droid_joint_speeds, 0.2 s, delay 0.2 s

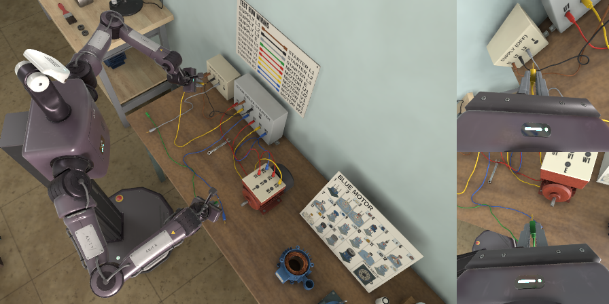R joints 38 66 -45 108 -59 -7 65, 511 -215 205, 35 44 -83, 78 -62 0, 11. L joints 86 74 -107 109 -57 -45 102, 513 431 189, 48 41 -78, -12 -84 -52, 11. Torso joints 834. Base. Camera 503 -709 1520, 6 48 -87, 99 -13 0

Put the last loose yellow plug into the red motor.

[0.00, 0.00, 0.00, 0.00, 0.00, 0.00, 0.00, 1.00, 0.24, -0.13, 0.14, 0.13, -0.25, 0.19, -1.05, 1.00, 0.000, 0.000, 0.000, 0.00]
